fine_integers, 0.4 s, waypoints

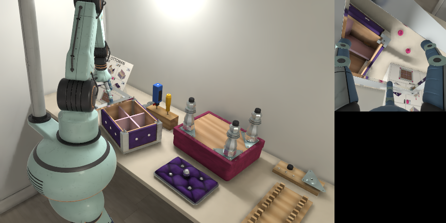R 328 308 179, 1 1 -100, 17 99 1, 142, tips 0 -95 141, 72 38 146, -71 39 147. Base. Camera -496 -825 903, 67 54 -51, 66 -75 6
32752,30756,17851,2616,31238,98,14210,0,-9469,14058,7211,3845,14606,-7091,3906,14715,0,0,0

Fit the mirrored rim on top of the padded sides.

33565,20629,17967,3395,31218,-79,14210,0,-10404,13447,9314,4884,13314,-9201,4858,13416,1,3,0
